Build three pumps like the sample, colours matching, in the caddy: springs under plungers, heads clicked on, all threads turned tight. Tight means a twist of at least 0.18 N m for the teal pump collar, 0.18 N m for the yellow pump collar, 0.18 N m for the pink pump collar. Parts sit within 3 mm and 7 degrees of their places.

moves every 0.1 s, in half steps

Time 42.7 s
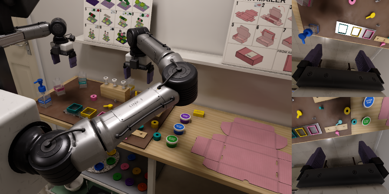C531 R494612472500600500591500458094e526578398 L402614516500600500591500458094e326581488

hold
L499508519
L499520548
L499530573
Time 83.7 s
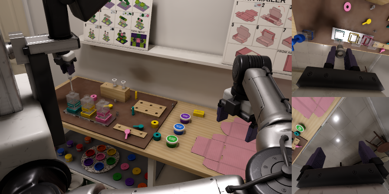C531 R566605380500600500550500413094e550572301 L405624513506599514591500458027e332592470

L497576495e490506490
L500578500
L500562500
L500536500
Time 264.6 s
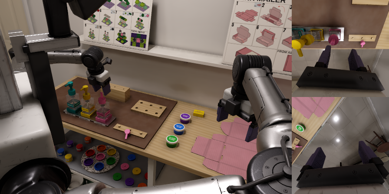C531 R566605380500600500550500413094e550572301 L454636484513597519583500444051e366596493

L590558440518486488500e612524535
L589560442518488488500
L584566445518488488500
L579572448517488489500
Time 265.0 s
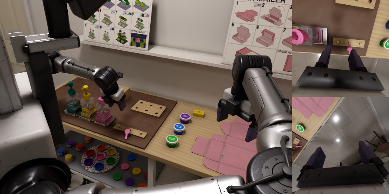C531 R566605380500600500550500413094e550572301 L472649473518593533587500451051e390603499

L568580454516488491500
L553582464512490493500
L533574477507494496500
L515556490504498498500
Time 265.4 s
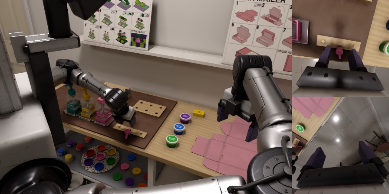C531 R566605380500600500550500413094e550572301 L481664466519589541590500457051e408614498

L504530498
hold
hold
hold
hold
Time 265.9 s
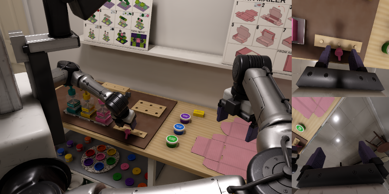C531 R566605380500600500550500413094e550572301 L482668466520589541590500457051e409616497

L500524500
L499546498500500500482
L499554498e503516496
L499544498
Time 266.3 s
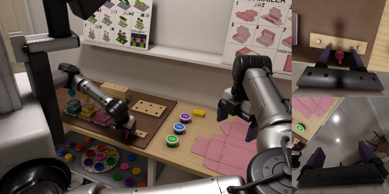C531 R566605380500600500550500413094e550572301 L482676466520589541590500457051e410619496

L501524502
hold
L500500500
L500500500500500500467
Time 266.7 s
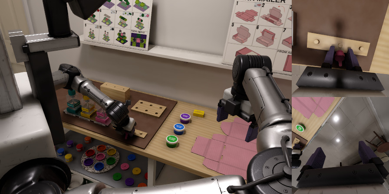C531 R566605380500600500550500413094e550572301 L482678466520589541590500457029e410620496

hold
hold
hold
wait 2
L495468503498502501500
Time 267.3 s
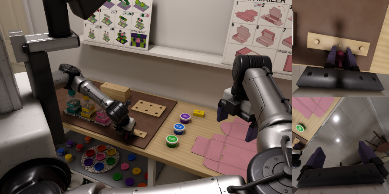C531 R566605380500600500550500413094e550572301 L482678466520589541590500457025e410620496

L489436508495504503500
L471410527486508508500
L451402545477512512500
L437400555472516515500
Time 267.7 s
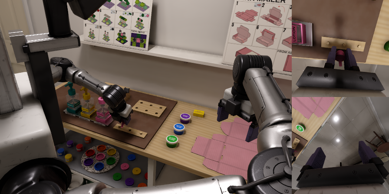C531 R566605380500600500550500413094e550572301 L476662471517593532588500452025e399610499

L431402558470518516500
L430404559469518519500
L429410562470516521500
L425426563474516519500
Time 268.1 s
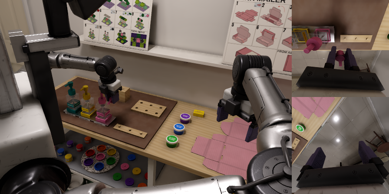C531 R566605380500600500550500413094e550572301 L462642483507599509581500441025e379599497

L426450561479514516500
L442482548486510512500
L463506532491506509500
L484512516
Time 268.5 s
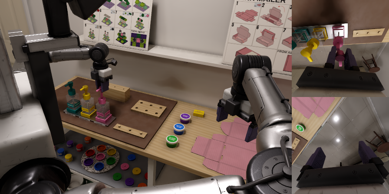C531 R566605380500600500550500413094e550572301 L449636493499600497576499435025e369597494

hold
hold
hold
hold
L500504500500496500500
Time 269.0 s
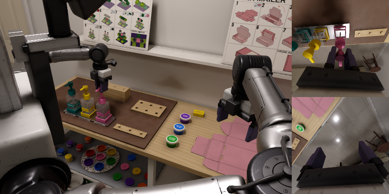C531 R566605380500600500550500413094e550572301 L449637494498600497576500435025e368597494

L500506500500494500500
L500512500
L500516500500498500500
L500512500
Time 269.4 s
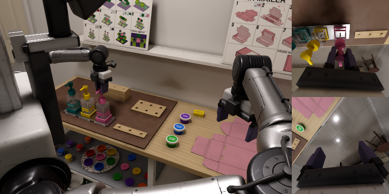C531 R566605380500600500550500413094e550572301 L449639494498600497578500437025e368597494

hold
L500504500
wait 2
L499508498
L499514498
L498518496
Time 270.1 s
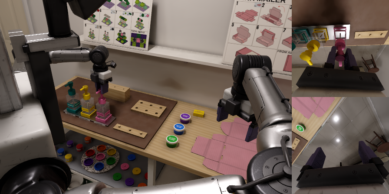C531 R566605380500600500550500413094e550572301 L449639494498600497578500437025e368597494

L498520496
L497524495
L497526495
L497526495
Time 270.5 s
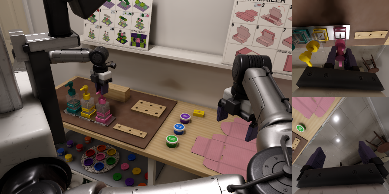C531 R566605380500600500550500413094e550572301 L449640494498600497578500437025e368597494

hold
hold
L499510498
L499502498
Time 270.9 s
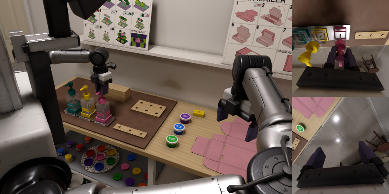C531 R566605380500600500550500413094e550572301 L449641494498600497578500437025e368597494

L500494500
L500490500
L501490502
hold
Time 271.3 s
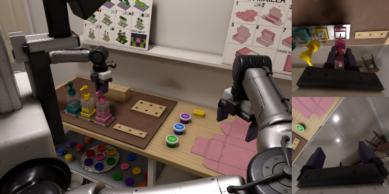C531 R566605380500600500550500413094e550572301 L449639494498600497578500437025e368597494

hold
hold
L500506500
L500512500500500500514
hold
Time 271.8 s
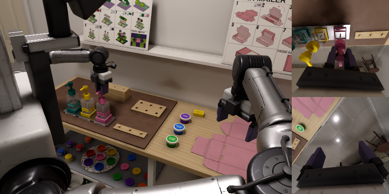C531 R566605380500600500550500413094e550572301 L449641494498600497578500437025e368597494

hold
hold
hold
hold
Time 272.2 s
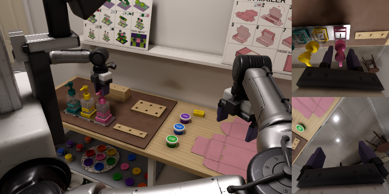C531 R566605380500600500550500413094e550572301 L449641494498600497578500437039e368597494

hold
hold
L492476486500500500531
L484452470
L471436447502500499500
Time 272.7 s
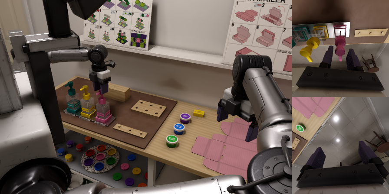C531 R566605380500600500550500413094e550572301 L448638492498600497578500437039e367596494

L462432430504500498500
L459432420
L459438424502500499500
L467454438
